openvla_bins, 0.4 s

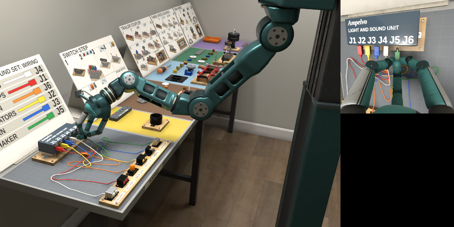R -296 79 1368, -45 85 26, 68 13 72, 7, tips 0 -13 153, 12 7 153, 7 -4 137. Base. Camera 674, 6 -92 -39

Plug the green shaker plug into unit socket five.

121 127 130 128 128 128 0 128 121 130 134 132 132 128 128 128 128 128 128
